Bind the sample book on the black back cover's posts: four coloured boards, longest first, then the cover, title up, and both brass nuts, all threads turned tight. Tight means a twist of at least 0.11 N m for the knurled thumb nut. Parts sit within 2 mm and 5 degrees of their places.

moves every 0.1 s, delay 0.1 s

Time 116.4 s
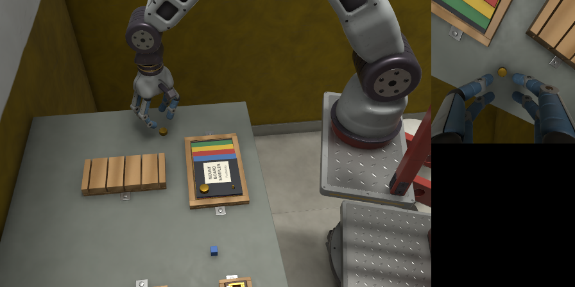C548 R466691438500600500424500435032t518476647i518524646m482524647r482476647e535563438

R499518501501501500500
R500515501
R500512500
R500508500
R500506500
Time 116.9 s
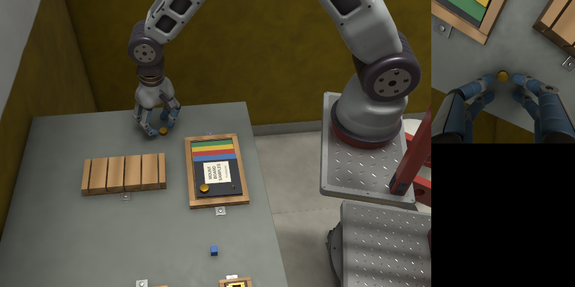C548 R466699439500600501423501436032t518476647i518524646m482524647r482476647e531566438

R500504500
R500502500
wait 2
R500501500t500504500i500497500m500497500r500503500
R500500500t500507500i500494500m500493500r500507500
Rt500510500i500491500m500490500r500510500
Rt500505500i500491500m500494500r500506500
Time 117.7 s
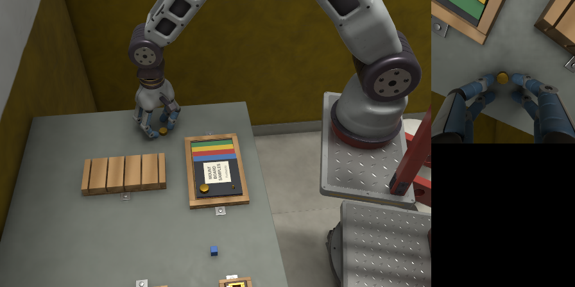C548 R466700439500600501423501436026t518479647i518521646m482521646r482478647e530567438

Rt500505500i500496500m500495500r500505500
Rt500505498i500495498m500495498r500505498
Rt500514494i500483493m500484493r500517493
Rt500521489i500471485m500474486r500526486
R500500500t500522489i500468483m500475486r500525486
